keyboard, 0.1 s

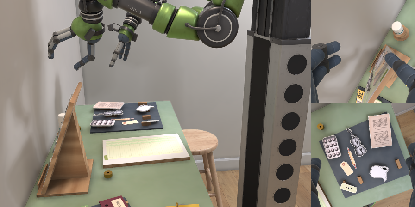R -165 288 1395, -37 93 8, 21 0 98, 126, tips 0 -75 146, 12 74 147, -12 74 147. L -267 194 971, -66 75 11, 71 56 43, 67, tips 0 42 146, 12 -42 147, -12 -42 147. Base. Camera 540, -1 33 94, 100 2 0

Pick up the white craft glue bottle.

L> a2 f3 w12 k5 e6 j1 z4
